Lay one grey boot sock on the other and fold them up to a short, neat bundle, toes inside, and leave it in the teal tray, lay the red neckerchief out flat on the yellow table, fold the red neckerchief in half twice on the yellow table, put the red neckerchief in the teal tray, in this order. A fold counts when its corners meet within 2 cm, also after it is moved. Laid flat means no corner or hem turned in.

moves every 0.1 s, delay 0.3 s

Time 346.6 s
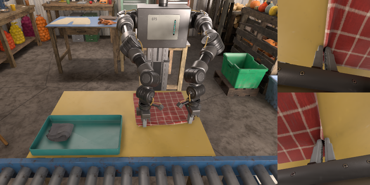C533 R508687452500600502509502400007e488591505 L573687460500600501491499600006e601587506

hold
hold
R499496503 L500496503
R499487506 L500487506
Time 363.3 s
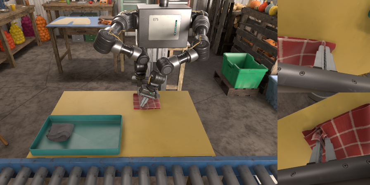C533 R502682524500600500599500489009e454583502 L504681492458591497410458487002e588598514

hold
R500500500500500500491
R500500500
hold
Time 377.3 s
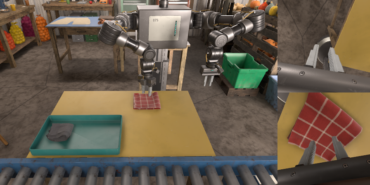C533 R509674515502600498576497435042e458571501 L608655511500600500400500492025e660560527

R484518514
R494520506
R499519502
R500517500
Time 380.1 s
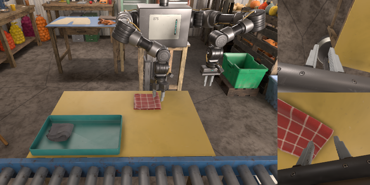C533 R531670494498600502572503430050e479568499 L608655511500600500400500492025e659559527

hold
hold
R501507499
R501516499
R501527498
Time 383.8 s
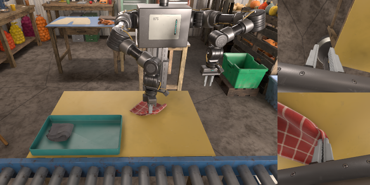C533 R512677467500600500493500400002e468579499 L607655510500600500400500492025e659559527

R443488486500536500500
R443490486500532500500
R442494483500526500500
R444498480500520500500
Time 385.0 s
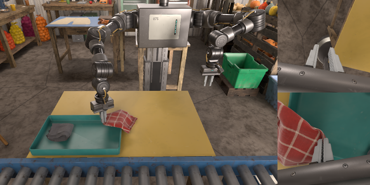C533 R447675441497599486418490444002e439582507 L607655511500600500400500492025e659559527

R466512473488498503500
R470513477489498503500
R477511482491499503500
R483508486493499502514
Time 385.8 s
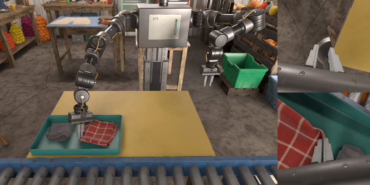C533 R423682423492591460422469445009e440594508 L607655511501600500400501492025e659559527

R489497493e522514495
R487495491e528521495
R492490494e513506496
R497482499
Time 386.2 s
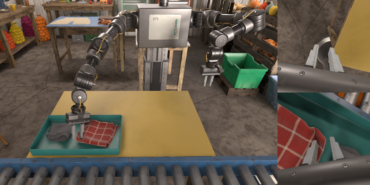C533 R420681421492591459422469446030e444596507 L607655511501600500400501492025e659560527

R499468506
R498457512500500500504
R498450519502503498500
R498454526504508496510
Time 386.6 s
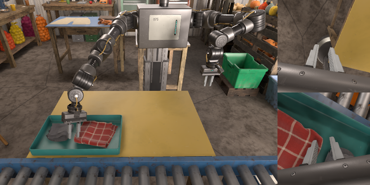C533 R418675420491591459422469446030e442592507 L608655510500600500400500492025e659560527

R498463527506512494500
R498473525507515493506
R498483523508516492500
R498488521509517492506
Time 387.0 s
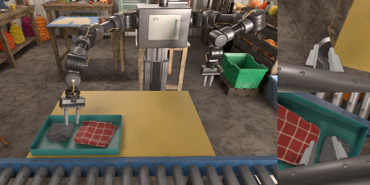C533 R417657429492593463416474452040e426576514 L607655511500600500400500492025e659560527

R498492520509517492500
R500493519508516492506
R500496518507515492500
R499497517507515493500
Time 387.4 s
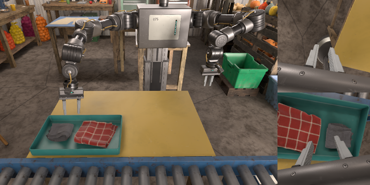C533 R416651437495597475405487470052e425572514 L607655511501600500400501492025e659560527

R499499513506512494500
R500500508504508496500
R500500504502504498500
R500500502501501500503
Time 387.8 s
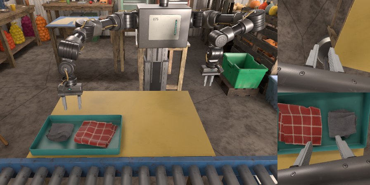C533 R416650443500599484401499488058e426571514 L607655511501600500400501492025e659560527

hold
hold
hold
hold
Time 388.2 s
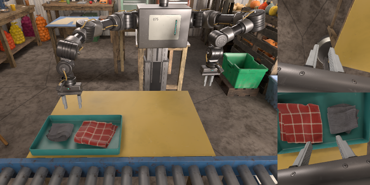C533 R416650444501599486400500491061e426572513 L607655511500600500400501492025e659560527

R507501501501502500500
R515503502503504500500
R529508504505507500500e510498493
R541512506506509500500e514499493
R548516506507509500500e519501489
R550519506507509500494e524505487
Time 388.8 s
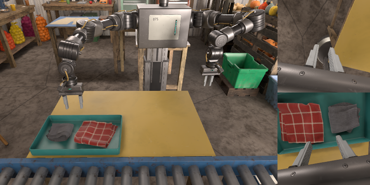C533 R420651445501599488400500495061e429572512 L607654511501600500400501492025e659560527

R550522505506508500500e525508487
R549522504504506499500e522511488
R545522504502504499500
R540521503
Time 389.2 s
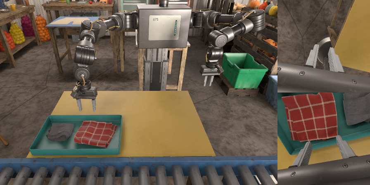C533 R438658447500600497400500507059e437573507 L608655511501600500400501492025e660560527

R534521500501501500500
R530518495
R524516494
R517512495
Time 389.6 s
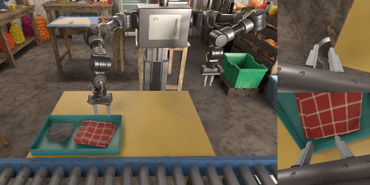C533 R455666448500600500401500512055e444578504 L607655511500600500400501492025e659560527

R509507497
hold
hold
hold
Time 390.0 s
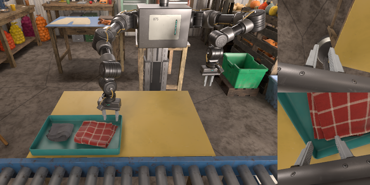C533 R464672446500600501401500513055e452582502 L608655510500600500400500492025e659560527

hold
R500499500500493500500
R500499501500484500491
R499500501500470500500
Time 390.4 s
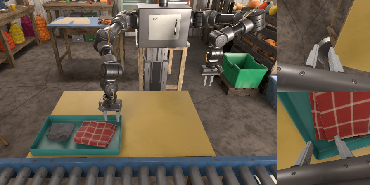C533 R464673446500600500401500513055e452582502 L607655511500600500400501492025e659560527

R499500501499459500485
R499500500499452500500
R498500501500449500494
R497500501500449500500
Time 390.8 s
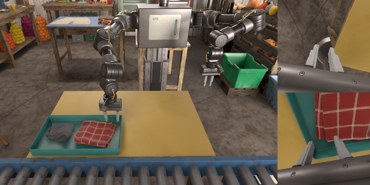C533 R464672446500600500401500485041e452580502 L607655511500600500400501492025e659560527

R495500502500449500493
R493500504500449500500e492495502
R489501506500452500500e488498504
R486505508500464500500e485500505
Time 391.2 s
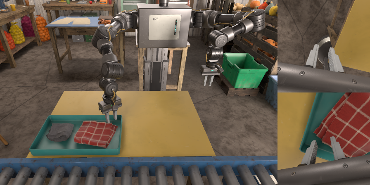C533 R463673446500600500432500426028e451577502 L608655511500600500400500492025e659560527

R484508509500478499500e483501505
R486512509500491500500
R490513508500497500500
R495510505
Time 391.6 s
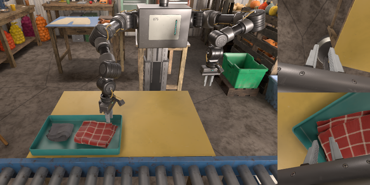C533 R459674449500600500483500402027e446576504 L607655511500600500400501492025e659560527

hold
hold
hold
R500503500
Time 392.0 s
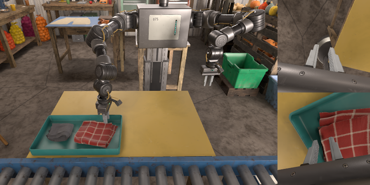C533 R455678451500600500488500401027e443578505 L607655511500600500400501492025e659560527

R500508500
R500512500
R500512500
R500512500
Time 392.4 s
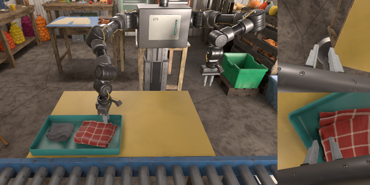C533 R455679451500600500488500401027e444579505 L607655511500600500400500492025e659560527

R500510500500500500494
hold
R499503499500500500489
hold
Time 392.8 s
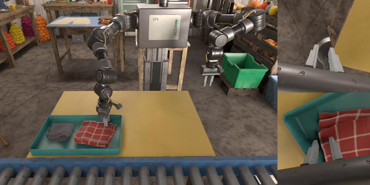C533 R455684451500600500488500401027e445583504 L607655511500600500400501492025e659560527

R500500499500500500494
R500499498
R500500498500500500497
hold
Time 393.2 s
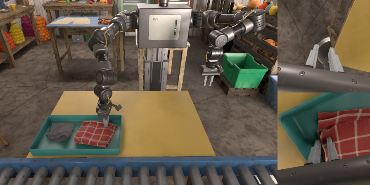C533 R455685451500600500487500401010e446583504 L607655511500600500400501492025e659560527

R501501499
hold
R500501498
R500501499
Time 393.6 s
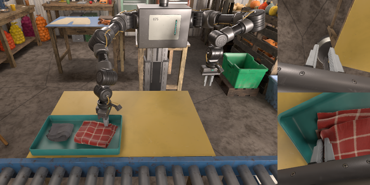C533 R455684450500600500487500401006e447583504 L607655511500600500400500492025e659560527

R500501500500500500495
R500501500
R500501500
hold
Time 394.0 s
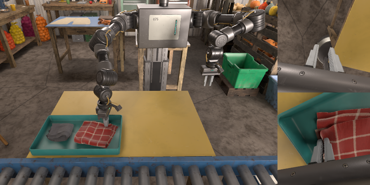C533 R455684450500600500488500401005e447584504 L607655511500600500400500492025e659560527

hold
hold
hold
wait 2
R501497499
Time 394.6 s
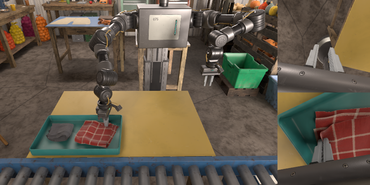C533 R455684450500600500488500401002e447584504 L607655511500600500400500492025e659560527

R503494499
R506493498
R509496498
R511498498
R511500499
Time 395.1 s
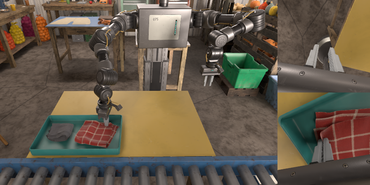C533 R456683449500600500487500401002e448583503 L607655511501600500400501492025e659560527

R510500499
R509500499
hold
R502500500
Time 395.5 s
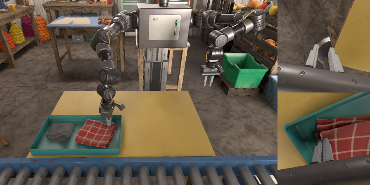C533 R460682449500600500488500401002e450583503 L607655511500600500400501492025e659560527

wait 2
R502501500
R504502500
R506502499
R505502499500500500514
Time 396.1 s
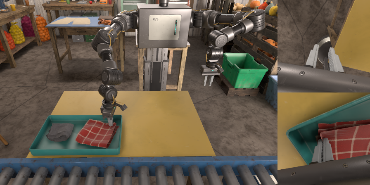C533 R462682448500600500487500401002e451583502 L607655511500600500400501492025e659560527

R503501499
R501501499499501500530
R499499498492505501500
R497498498486508502512
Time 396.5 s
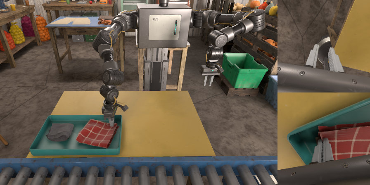C533 R463683448500600500487500401003e453584502 L608655511500600500400500492025e659560527

R493497498488507502500
R490499499494504501500
R491501499
R494502499
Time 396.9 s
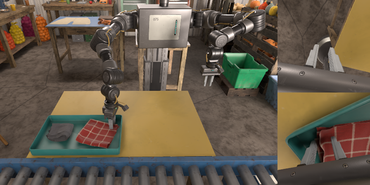C533 R463683447498599489481489402036e444582505 L608655510500600500400500492025e659560527

hold
hold
R499500501
hold
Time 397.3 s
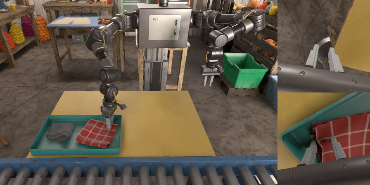C533 R460683447497599486479486403036e442582505 L608655510500600500400500492025e659560527

hold
R500502500
R500504501
R500505501
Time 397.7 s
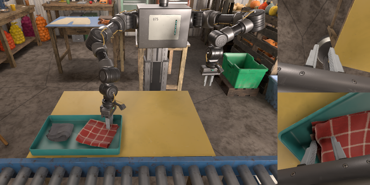C533 R460683447497599486479486403036e442582505 L607655511501600500400501492025e659560527

R501504500
R503503500
R505503499
R507503498
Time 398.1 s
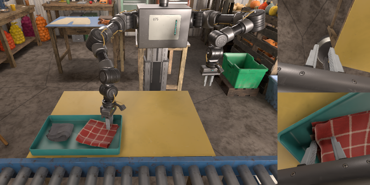C533 R460685447497599486479486403036e442583505 L607655511500600500400500492025e659560527

R509503498
R510503498
R510503498
R509503498
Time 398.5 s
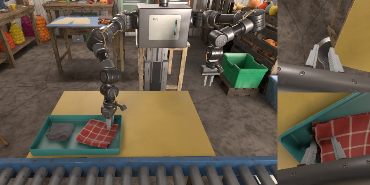C533 R461685447497599487479486403036e444583505 L607655511500600500400500492025e659560527

R507503499
R505503499
hold
hold
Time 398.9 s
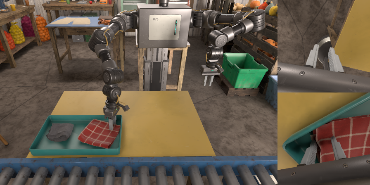C533 R465685446497599487479486403036e447583504 L608655511500600500400500492025e659560527

hold
R501503500504500499500
R501504500508500498500
R499503499
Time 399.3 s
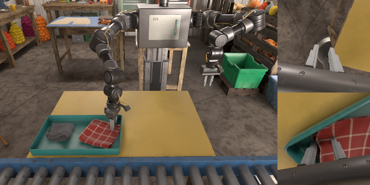C533 R465685446497599487479486403036e447583504 L607655511500600500400500492025e659560527

R496502499503499499500
R492502499
R490502500
R489502499
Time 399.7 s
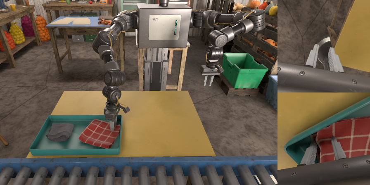C533 R465685446499600494479494402036e452585502 L608655511500600500400500492025e659560527

R488502499
R488502498
R488502499
R489502499
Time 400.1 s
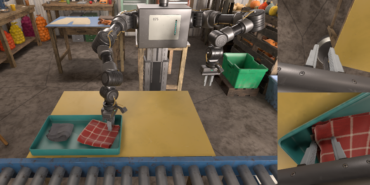C533 R461685445499600494479494402036e451585503 L607654511500600500400500492025e659560527

R490502499
R494502500
hold
hold
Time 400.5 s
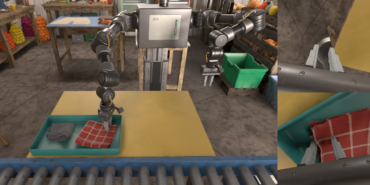C533 R457685445499600494479494402036e449586503 L608655511500600500400500492025e659560527

hold
R499500500503497499500
R500498500506495499490
R501498500505496499490
hold
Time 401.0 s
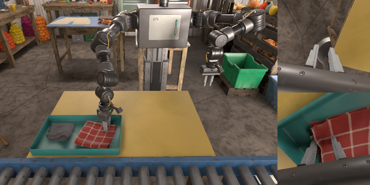C533 R456685445499600494479494402036e450586503 L608655511500600500400500492025e659560527

hold
hold
R500500501500499500493
hold
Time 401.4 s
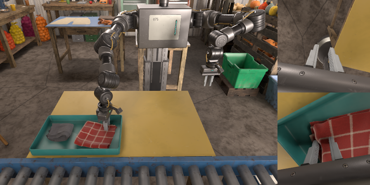C533 R456685445500600500484500401026e454587502 L608655510500600500400500492025e659560527

hold
R500499500500500500504
hold
hold
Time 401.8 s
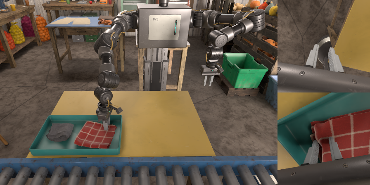C533 R456685445500600500484500401026e454587502 L607655511500600500400501492025e659560527

hold
hold
hold
hold
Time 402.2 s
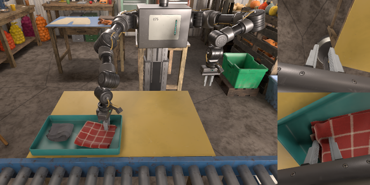C533 R456684445500600500484500401020e454587502 L607655511500600500400501492025e659560527

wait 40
R500500501500500500490
R500500501500500500490
R500500501500500500490
R500500501500500500497
hold
hold
